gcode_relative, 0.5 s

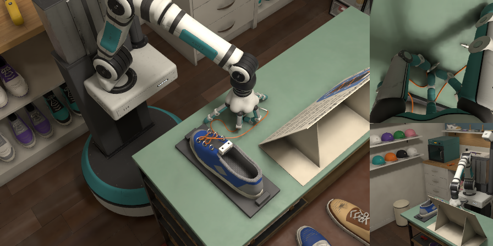R 551 181 0, 1 0 -100, 95 -31 1, 18, tips 0 -17 133, 113 -37 129, 10 14 133, -10 14 133, -113 -37 129. Base. Camera 1087 -420 1114, -48 33 -81, 66 75 -8

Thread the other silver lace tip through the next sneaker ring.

G91 G1 X-0.4 Y-2.6 Z-0.8 A0.0 B0.0 C0.0 S13.3
M100 (thumb) 0.0 3.9 -0.5
M100 (middle) -2.7 -3.9 -0.7
M100 (ring) 3.1 -3.3 -0.7
